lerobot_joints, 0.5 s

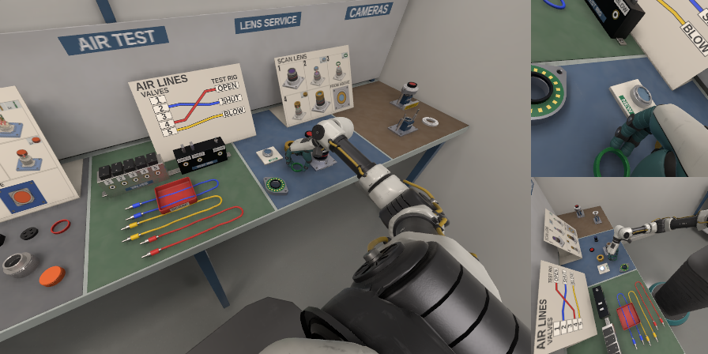R joints 13 55 85 71 -65 -28, 475 -508 901, 1 1 -100, 93 37 1, 39, tips 15 19 124, 24 73 125, 7 73 125, -10 43 56, -22 42 51. Torso joints 375. Base. Head -36 46. Camera 67 -54 1477, 55 -40 -73, -59 -81 1
{"j1.pos": 12.7, "j2.pos": 55.0, "j3.pos": 85.4, "j4.pos": 71.0, "j5.pos": -65.1, "j6.pos": -27.9, "grip.pos": 41, "thumb_x.pos": 15.4, "thumb_y.pos": 18.8, "thumb_z.pos": 124.1, "index_x.pos": 23.8, "index_y.pos": 72.9, "index_z.pos": 125.1, "middle_x.pos": 6.5, "middle_y.pos": 72.9, "middle_z.pos": 125.4, "ring_x.pos": -10.4, "ring_y.pos": 43.2, "ring_z.pos": 55.7, "little_x.pos": -21.9, "little_y.pos": 41.7, "little_z.pos": 50.7, "t1.pos": 375.2, "forward.pos": 0.0, "left.pos": 0.0, "turn_left.pos": 0.0, "pan.pos": -35.9, "tilt.pos": 45.9}

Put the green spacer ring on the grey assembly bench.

{"j1.pos": 12.7, "j2.pos": 54.5, "j3.pos": 84.7, "j4.pos": 70.5, "j5.pos": -64.9, "j6.pos": -28.5, "grip.pos": 26, "thumb_x.pos": 14.4, "thumb_y.pos": 18.8, "thumb_z.pos": 124.1, "index_x.pos": 23.8, "index_y.pos": 71.9, "index_z.pos": 125.1, "middle_x.pos": 6.5, "middle_y.pos": 71.9, "middle_z.pos": 125.4, "ring_x.pos": -10.6, "ring_y.pos": 43.6, "ring_z.pos": 55.5, "little_x.pos": -21.3, "little_y.pos": 41.3, "little_z.pos": 51.5, "t1.pos": 375.2, "forward.pos": 0.0, "left.pos": 0.0, "turn_left.pos": 0.0, "pan.pos": -35.9, "tilt.pos": 45.9}
